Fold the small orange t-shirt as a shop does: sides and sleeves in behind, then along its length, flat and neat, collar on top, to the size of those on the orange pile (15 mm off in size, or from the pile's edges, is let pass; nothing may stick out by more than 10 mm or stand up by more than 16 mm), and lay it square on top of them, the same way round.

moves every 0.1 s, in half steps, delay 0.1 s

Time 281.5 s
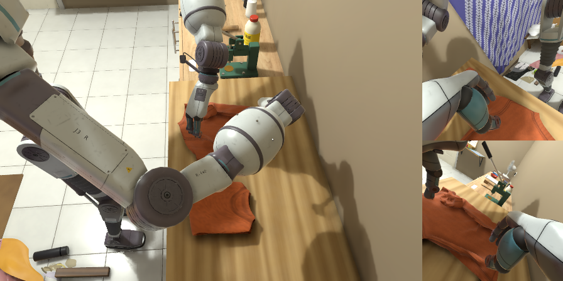C553 R545713428500600500502500600035t521530653i530585654m505586654e471643321 L486711428501600507527493596040t521472653i529412655m506412655e471603544

R504508478500504500500 L498514467494512501500
R506504481500504500500 L499512471494512501500
R505502483 L500512476496510501500
R503502486500502500500 L500512480496508501500
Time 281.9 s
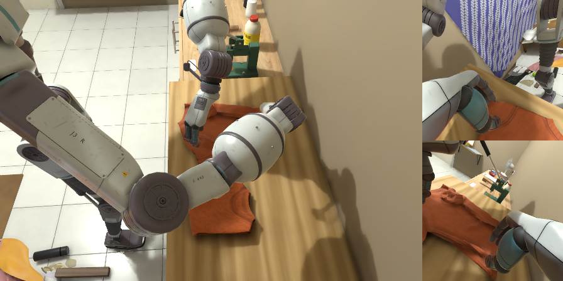C553 R546714423500600500506500600035t521530653i530585654m505586654e469643318 L486714420500600502536498593040t521472653i529412655m506412655e473609539

R502504488 L503510486496506499500e505510487
R501502494498502500500 L501506492
hold
R500500500500500500500
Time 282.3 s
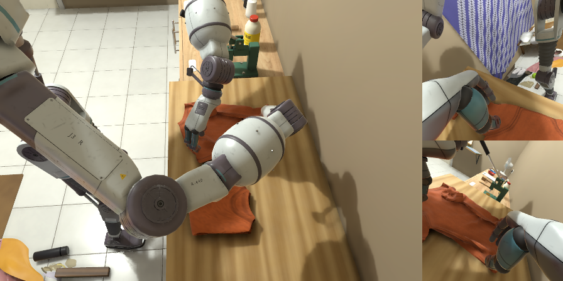C553 R547715420500600500507500600035t521530653i530585654m505586654e468643317 L486716416500600500540500591040t521472653i529412655m506412655e474612536

hold
hold
hold
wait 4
R495502503t500503500i500498500m500497500 L500506498t500502500i500498500m500498500
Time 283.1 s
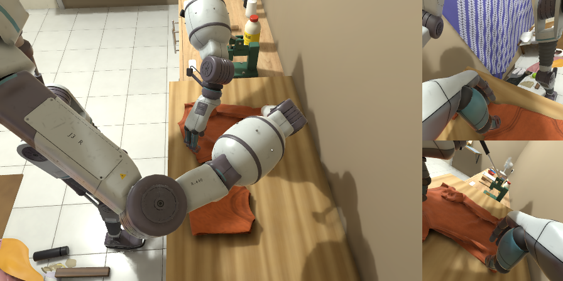C553 R547715420500600500507500600035t521530653i530585654m505586654e468643317 L486716416500600500540500592040t521472653i529412655m506412655e474612536

R491504506500502500500t501503500i500499500m500499500 L502512498
R488508508500504500500t501512498i500493499m500497499 L503516496
R488512508500504500500t500502500i500498500m500498500 L505516497
R487518506500504500500t500502500i500498500 L505520497
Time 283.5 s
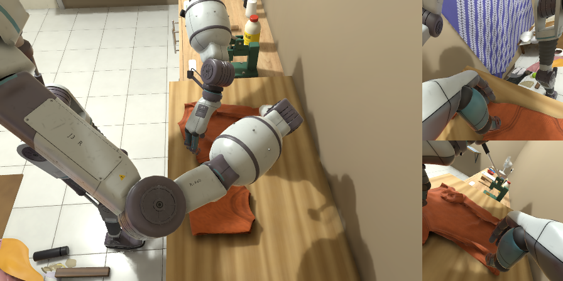C553 R545715422500600500508500600028t522535653i530583654m505584654e468643317 L486718416500600500540500591044t521474653i529410655m506410655e474613535

R487520506500504500500t501510497i500493498m501495499 L505520497500502500500
R491522504500506500500t500498500i500501500m501500500e496504499 L505520497
R495524503t499495501i500502501m500500501e498504502 L505518497
R498524502500504500500 L503516496
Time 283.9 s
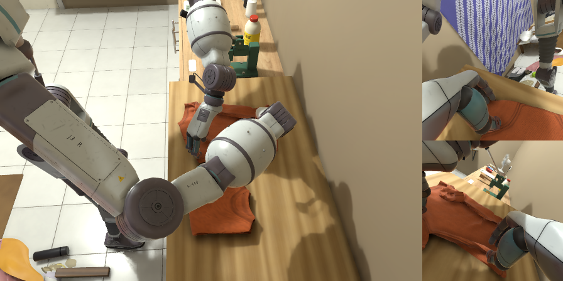C553 R542720423500600500512500599020t522540652i530579654m506581654e466645316 L488723415500600500541500591044t521474653i529410655m506410655e474617533

R498520502t500497501 L502514498
R500510500
hold
hold
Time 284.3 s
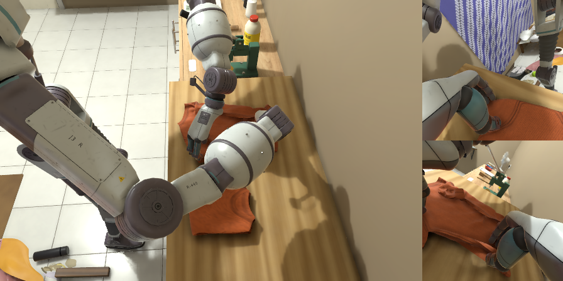C553 R542724423500600500514500599026t521535653i530581655m506581655e466646317 L488725415500600500541500591044t521474653i529410655m506410655e474619532

Rt500502500i500498500m500498500
Rt500504499m500498499
Rt501511497i500493498m500496498
Rt502517496i500489497m500494498
Rt502517495i500489496m500494498
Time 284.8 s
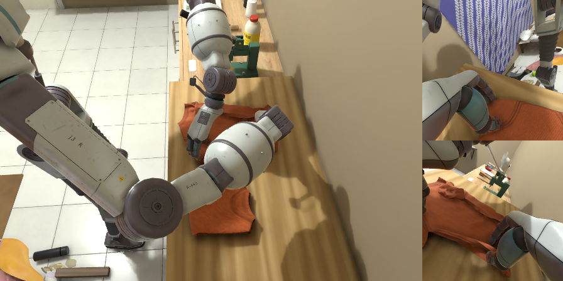C553 R542724423500600500514500599014t522542651i530576653m506578653e466646317 L488725415500600500541500591044t521474653i529410655m506410655e474619532

Rt502519493i499488496m500493498
Rt501515494i499489496m500493498
Rt501516494
Rt502517494i500487496m501495499
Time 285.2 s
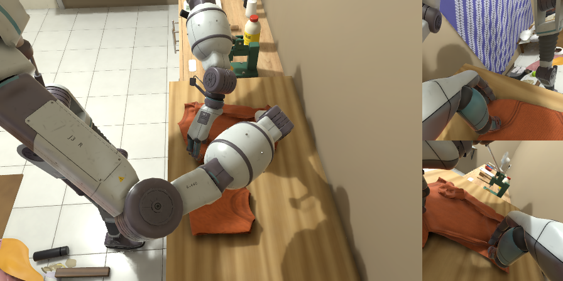C553 R542724423500600500514500599000t523551649i529571652m506570652e466646317 L488725415500600500541500591044t521474653i529410655m506410655e474619532

Rt502518493i500486495
Ri500484495m500495499
Rt502519492m500494498
Ri500483494
Rt502521492m500494498
Ri500483493
Rt502522491
Ri499482493m501494498
hold
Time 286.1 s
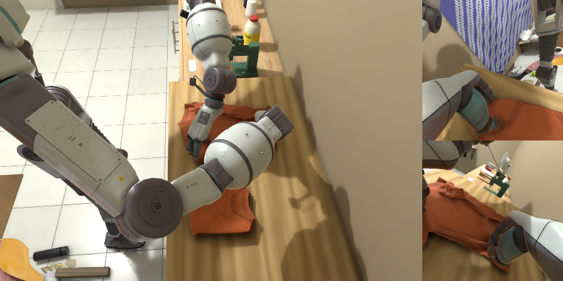C553 R542724423500600500514500599000t523552651i531571654m506567653e466646317 L488725415500600500541500591044t521474653i529410655m506410655e474619532

Rt502522490i498481493m501494497
Rm500494497
Rt502523490
Rm500494497
Rt502524490i500481492 L500504498
L500508498502498500500
L500510500
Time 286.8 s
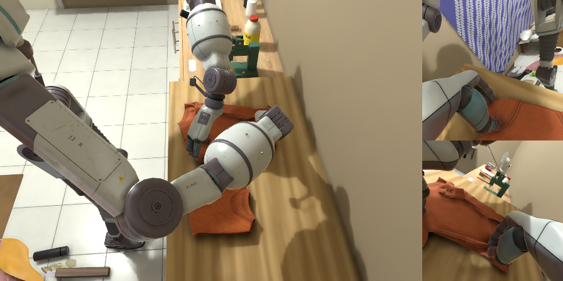C553 R542724423500600500514500599000t523551651i529570654m506566652e466646317 L488726414500600500541500591044t521474653i529410655m506410655e474619532

Rm501493497 L500508500
Lm500499500
hold
Ri500480492 Lt501500500
Li500501499
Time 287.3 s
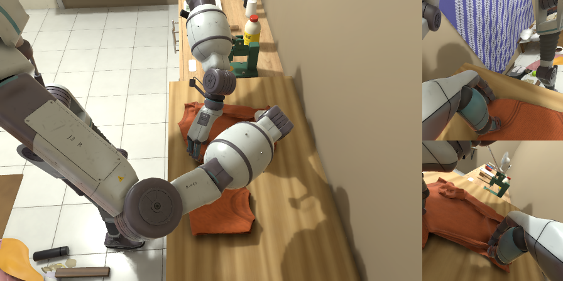C553 R542724423500600500514500599000t523551651i529570654m506566653e466647317 L488726414500600500540500591044t521474653i529410655m506410654e475619531

L502506502t501499500
L501506504t501493499i500505499m500501500
L501504506t501483497i500511498m500505499
L501504506t502474494i500516497m500508498
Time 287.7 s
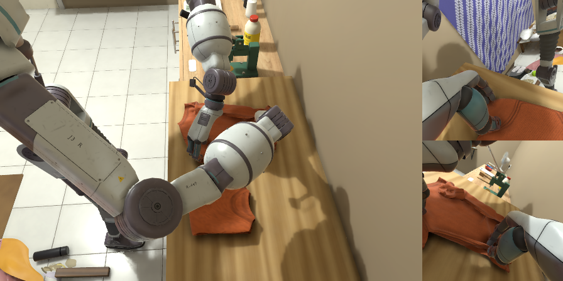C553 R542724423500600500514500599000t523551651i532569654m506566653e466647317 L488726414500600501541499591043t521474653i530411654m506410654e475619532

L503504505t502475493i500516496m500509498
L503504505t502483495i500512497m500508499
L501504504t501491497i500508498m500507499
L501502504t500496499i500506499m500504500
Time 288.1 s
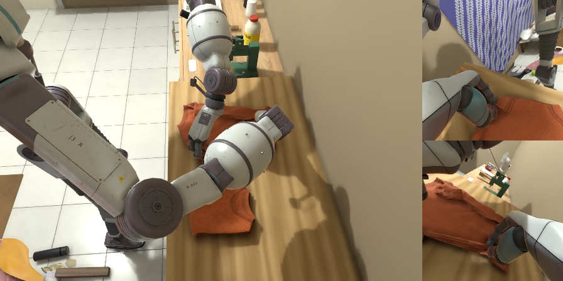C553 R542724423500600500514500599000t523551651i532568654m506566653e466646317 L489727416500600501540500591004t523448647i530428651m506420652e474619532

L501504504t500497500m500502501
L501504504t500499501i500504500
L501506506t500499501m500501501
L503506507t500501501i500503500m500501501
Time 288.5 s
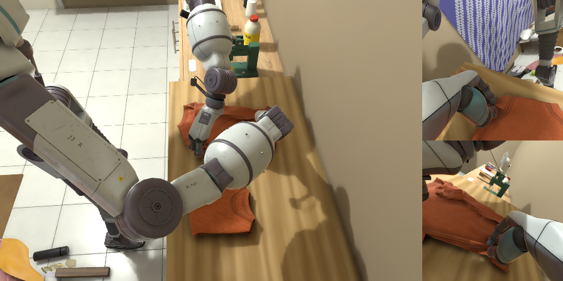C553 R542724423500600500514500599000t523551651i532568654m506566653e466646317 L489727416500600500540500591002t523449649i530429652m506425652e474620533

L503506507t500499500i500504499
L503508507i500503500m500501501
L503508507t501492498i500508498m500503500
L504506509t501491497i500509497
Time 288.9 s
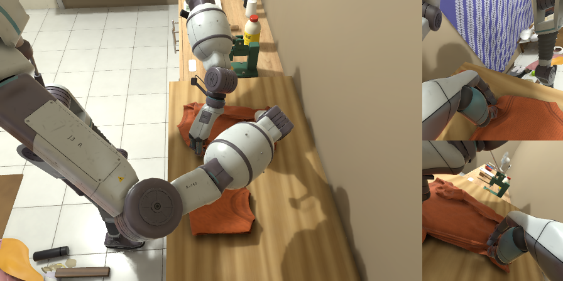C553 R542724423500600500514500599000t523551651i532568654m506566653e466647317 L489727417500600500540500591001t522449650i530429653m506426652e473620534

L504506509t502484494i499514495m500506499
L504506509t502484494
Lt502482492i499516494m500505498
L503506507t503481492i500517494m500504499
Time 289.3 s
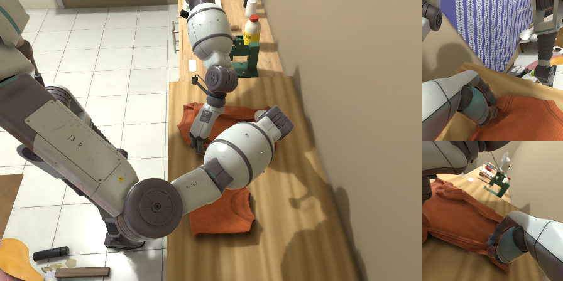C553 R542724423500600500514500599000t523551651i532568654m506566653e466647317 L489726418500600500540500591000t522448650i529429653m506431652e473620534

L503506507t503480492m500504499
Li500518493
Lt502479492m500504499
Lt502479491i498519492
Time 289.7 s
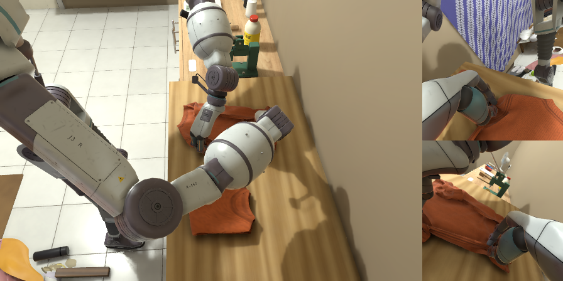C553 R542724423500600500514500599000t523551651i532568654m506566653e466646317 L490726419500600500540500591000t523447650i531430654m506433652e472620535

Li498519493m500504498
Lt503479491i499520493
hold
Lt503478491m501505499
Li497520492
Lt502477490m501505498
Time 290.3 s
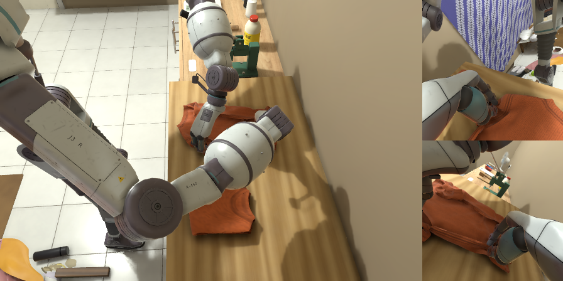C553 R542724423500600500514500599000t523551651i532568654m506566653e466646317 L490726419500600500540500591000t522448651i532431654m506434652e472620535

Lt503476490
Li500521491
hold
hold
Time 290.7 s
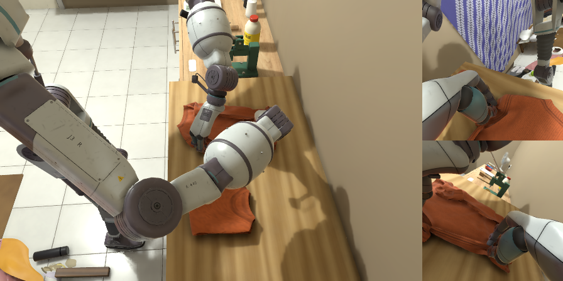C553 R542724423500600500514500599000t523551651i532568654m506566653e466646317 L490726419499600500540500591000t520448651i529431655m506434653e472620535

Lm500507497
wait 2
R500498500 L502504502
R500492500 L502496502500496498500
R502486502502500500500 L501486504498492498500
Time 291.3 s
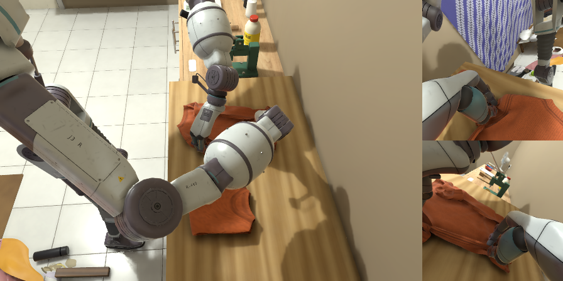C553 R542724423500600500514500599000t523551651i532568654m506566653e466646317 L490726419499600500540500591000t521448651i530431655m506434653e472620535

R501482506 L501474506498492500500
R500484508504500501500 L500472512498490500500
R502484511 L501472516496488499500
R501486514506500501500 L504474521496488501500
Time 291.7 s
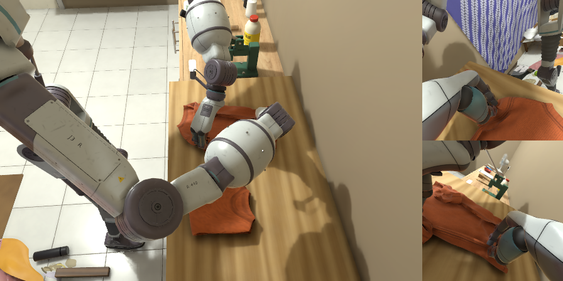C553 R542720424500600502514498599000t523551651i532568654m506566653e466646316 L490721420500600499534500594000t521448651i530431655m506434653e471616539

R502484521508500500500 L505474527496488501500e481482537
R504488521508500500500 L504478531494488501500e478482541
R504490523508500501500 L504484533494488499500e472490542
R503494525510500502500 L504488535494488501500e468498539
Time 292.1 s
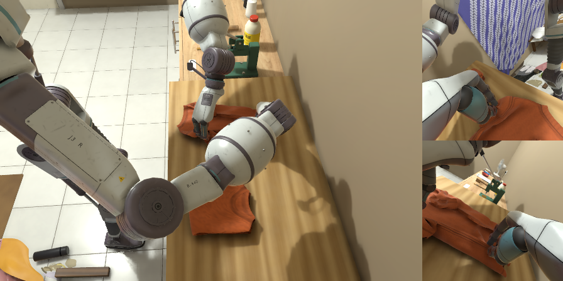C553 R543716428500600507514493599000t523551651i532568654m506566653e466646318 L491716426501600496526504597000t521448651i530431655m506434653e467613547

R503494525510500500500 L506490534494488501500
R503498519 L503496525496492501500
R503500507502502500500 L500500512
R502500500
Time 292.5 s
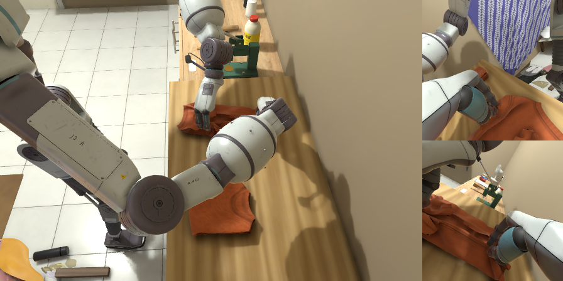C553 R544715434499599512514488598000t523552651i532568654m506566653e467648320 L492714433501600492518508598000t521448651i530431655m506434653e461612555

hold
hold
L500502500
hold
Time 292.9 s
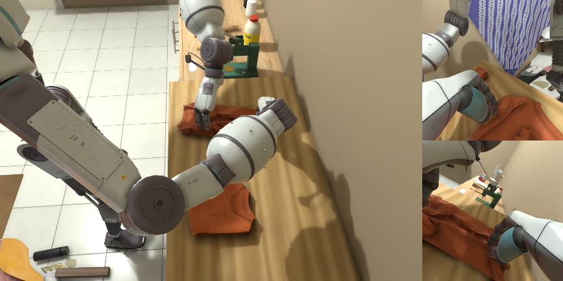C553 R544715433499599513515487598000t523552651i532568654m506566653e467648320 L492714433501600492518508598000t521448651i530431655m506434653e460612555

L500502500
L500502500
hold
hold
R501504506504498501500 L502500511496496499500
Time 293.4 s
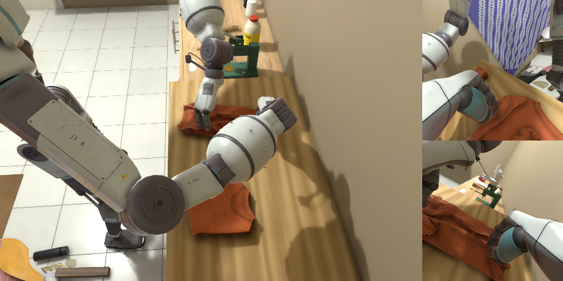C553 R544715434499599513515487598000t523552651i532568654m506566653e466648320 L492714433501600492518508598000t521448651i530431655m506434653e460612555

R502506513508498500500 L502502523494490501500
R501506518508498500500 L503504529494488501500
R501506518508500500500 L503506527494490501500
R503508517508500501500 L503510525494490501500
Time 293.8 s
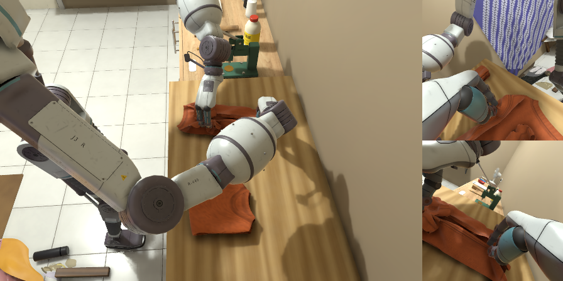C553 R544716435499599516514484598000t523552651i532568654m506566653e466650322 L492714436501599489513511599000t521448651i530431655m506434653e456614559

R504514513508500501500 L504516523496488501500
R504512513508500500500 L504516521496488501500e481506517
R502514511506500499500 L503518519496490501500e483506513
R500516510504500501500 L501520516496490501500
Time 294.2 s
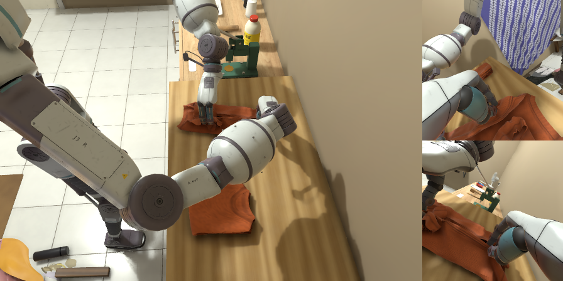C553 R545718439498597523513477596000t523552651i532568654m506566653e465654325 L494717441501599485504515599000t521448651i530431655m506434653e451616564

R500514508504500501500 L502518513498490500500
R501514504 L500518508498492502500
R502514502 L501518504498492502500
R500510502 L502514502500494500500
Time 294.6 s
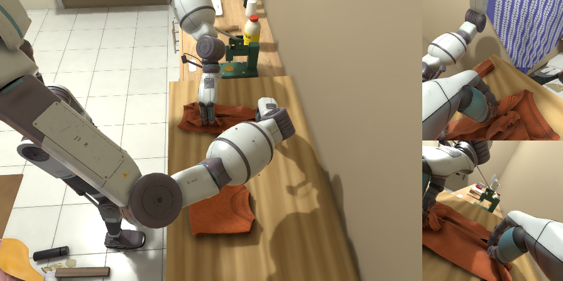C553 R545721441498597526513475596000t523552651i532568654m506566653e464656327 L494721444501598483497517598000t521448651i530431655m506434653e448618566

R498508502 L500508500500496500500
hold
hold
L500502500
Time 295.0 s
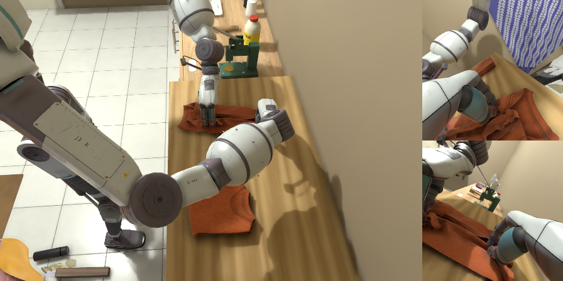C553 R545723442498597526513475596000t523552651i532568654m506566653e464657328 L494723444501598482493518598000t521448651i530431655m506434653e447619566

hold
R500500498 L500500500
R499496494502502500500 L499494496502500500500
R498492491e499492486 L498488489
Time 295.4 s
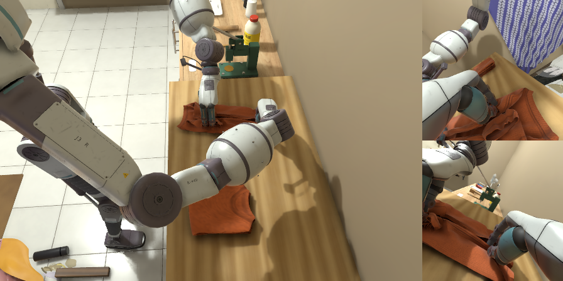C553 R545723442498597526513475596000t523552651i532568654m506566653e464657328 L494723444502598482493518598000t521448651i530431655m506434653e447619566

R497490485 L499482484502500500500
R500486480 L498480479502502500500
R499490475 L496482477502502500500
R497490475 L495484475504502501500e528480483
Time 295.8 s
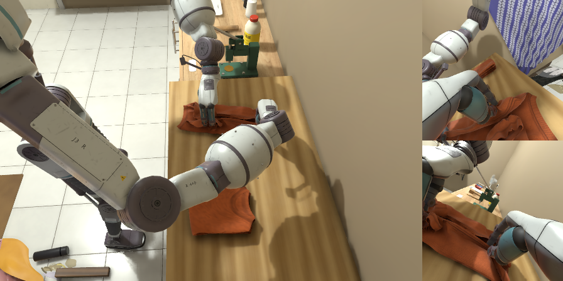C553 R545720438498596526514474596000t523552651i532568654m506566653e463655324 L494720441501599484494516598000t521448651i530431655m506434653e450616564

R495492475 L495488471e530480479
R495496473 L496490469502504500500e528486479
R497500475 L497494475
R497500481 L498496479
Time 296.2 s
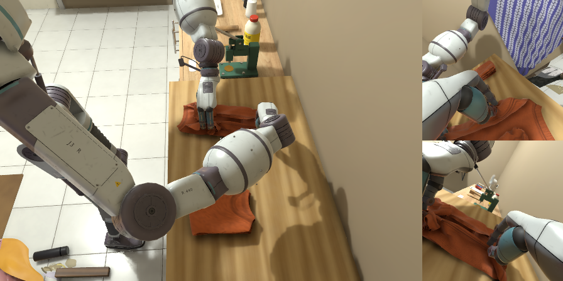C553 R544719433498596526514474596000t523552651i532568654m506566653e461654320 L492717435501599486496514599000t521448651i530431655m506434653e456612560

R498498489 L498500489
R498500498
L500500500
hold
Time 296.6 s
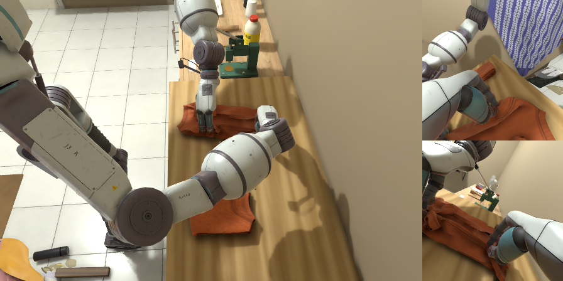C553 R543719430498596526514474596000t523552651i532568654m506566653e460654318 L492717433501599486496514599000t521448651i530431655m506434653e458612558

hold
hold
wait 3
R500502500 L500504502500498500500
R500504500 L501508506
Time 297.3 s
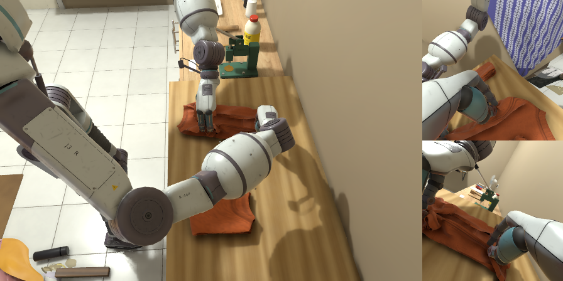C553 R543719430498596526514474596000t523552651i532568654m506566653e460654318 L492717432501599486496514599000t521448651i530431655m506434653e458612558

R500508502502500500500 L502514509500496500500
R502508502 L502516511498492500500
R502510502504500501500 L502516513498492502500
R502508502504500499500 L501514514498492502500
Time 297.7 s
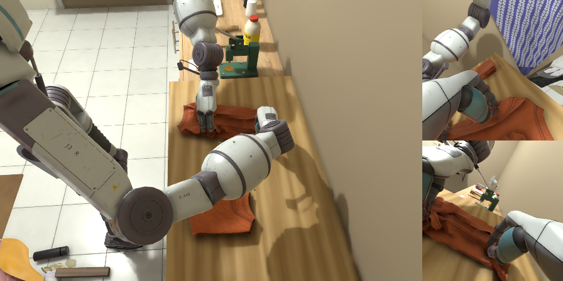C553 R543721431498596528514473595000t523552651i532568654m506566653e460655319 L492720434501599485492515599000t521448651i530431655m506434653e457613559

R500510502 L502514513498492500500
R500510502502500500500 L500512510498492500500
R500508502504500501500 L502508509498494500500
R500506502 L500508508498496502500
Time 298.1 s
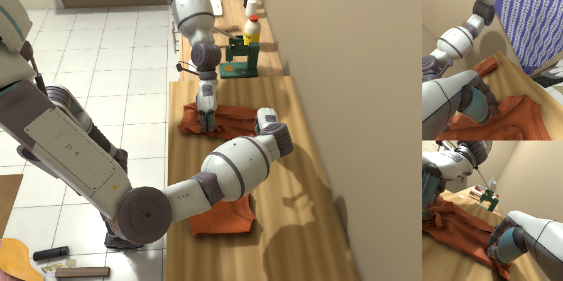C553 R543722431498595530514471594000t523552651i532568654m506566653e459657320 L493722437502599484486516598000t521448651i530431655m506434653e454615561

R500504500 L501504506
hold
hold
hold
R501498504 L499502504
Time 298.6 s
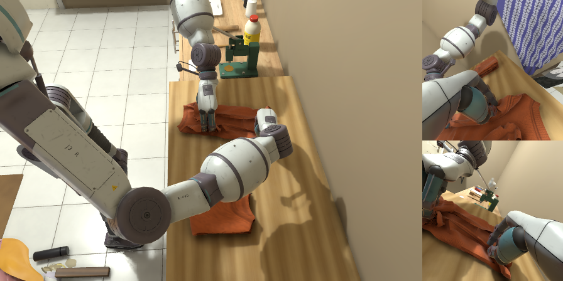C553 R543723431498595531514470594000t523552651i532568654m506566653e459658320 L493723438501599483485517597000t521448651i530431655m506434653e453616562

R502498509t501517493i497487494m500496498 L499502508t503483493i499516494m501504498
R502498511t500501499i497498498m500504500 L498502510t502499499i500504498m500497500e497494504
R502498511t499494501i498502500m500505501 L498502510t501506502i500500499m500496502e497494504
R502494511t500489502i500506501m500508502 L500500512t501511502i500495500m500492502e493498507
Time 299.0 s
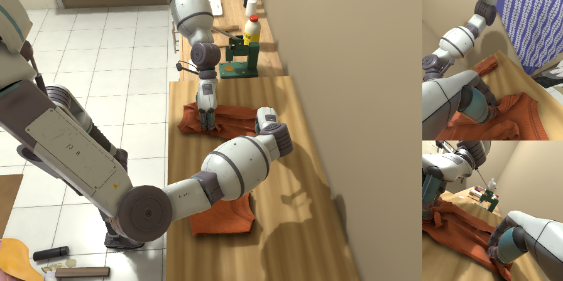C553 R544723433498595531514470594000t521551651i530570654m506568653e459658321 L493724440501599483485517597000t521449651i530431655m506432653e452616563

R500496512i500505501m500505501 L500500512t501509502i500496500m500496501e490500510
R502494513t500492502i500506501m500506501 L500498512t500508501i500494501m500495500e490500508
R502494511t500493500i500506500m500507500 L500496512t500506500i500494500m500494500e490498508
R502492509t500493500i500507500m500507500 L500492510t500508500i500492500m500491500e490496508
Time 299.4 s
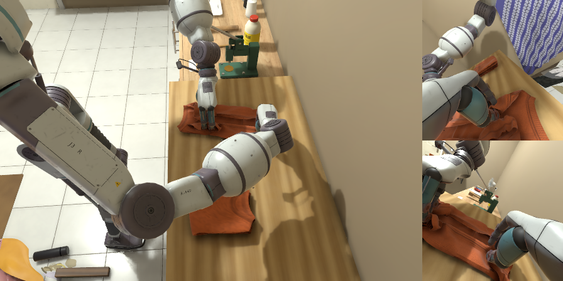C553 R544721436498595531514470594016t521540654i530576655m506576655e460658323 L493723442501599483485517597014t521460654i530425655m506425654e451615564

R500492510 L500490508e492496509
R500486510 L502486509
R500482508 L502482509
R501472504498500500500 L501474506
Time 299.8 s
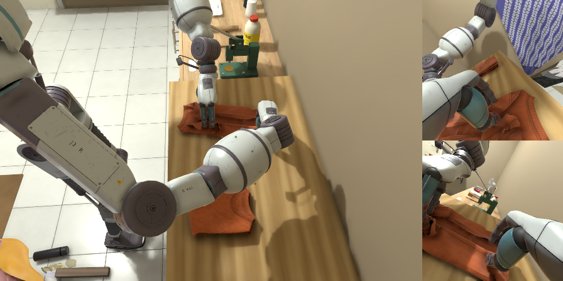C553 R544719438498595531514470594027t521534653i530582655m506582654e461657323 L493721444501599483485517597028t521466653i530418655m506418655e449614566

R502464500 L499464504502500500500
R503458493496500499500e514472482 L499454504504500501500
R505454487494500501500 L497446506504500501500
R508452479494500501500 L496442509504500501500e497452514
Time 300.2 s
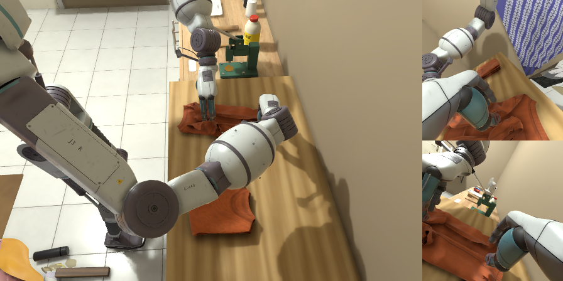C553 R545711437499596528514472595028t521534653i530582655m506582654e463653321 L493712446501599485485515598028t521466653i530418655m506417655e448609568

R509456473494500501500 L493444515506500501500
R513464466494500501500 L492446519506500501500
R511472463494498501500 L490452521504500501500
R511480463494500499500 L492462521504500501500
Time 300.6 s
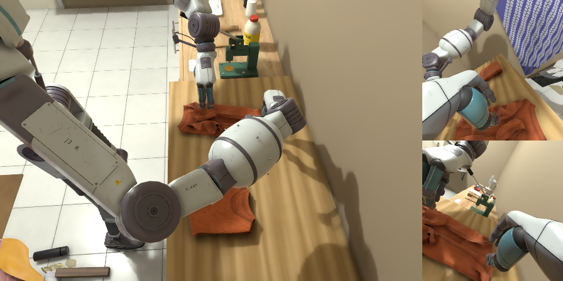C553 R547702430498597524514477596028t521534653i530582655m506582654e465647316 L491700449501599488485512598028t521466653i530418655m506417655e446600572

R512484468496500499500 L493472517
R508494481 L498484510
hold
hold
